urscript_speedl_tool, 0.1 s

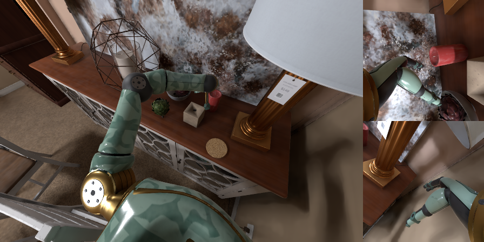R 458 257 74, 0 100 0, 48 0 87, 81, tips 13 -10 103, 18 89 104, 3 90 105. L 112 388 462, -34 74 58, -86 1 -51, 81, tips 13 11 103, 18 -87 105, 4 -89 105. Camera 1470, 0 82 57, 100 0 0

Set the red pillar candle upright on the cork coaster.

speedl(in_tool([0.000, 0.000, 0.000, 0.00, 0.00, 0.00]), a=5) # right
rq_move(0) # right
set_thumb([0.000, 0.000, 0.000]) # right
set_index([0.000, 0.000, 0.000]) # right
set_middle([0.000, 0.000, 0.000]) # right
speedl(in_tool([0.129, -0.106, -0.111, 0.37, -0.16, 0.44]), a=5) # left
rq_move(0) # left
set_thumb([0.000, 0.000, 0.000]) # left
set_index([0.000, 0.000, 0.000]) # left
set_middle([0.000, 0.000, 0.000]) # left
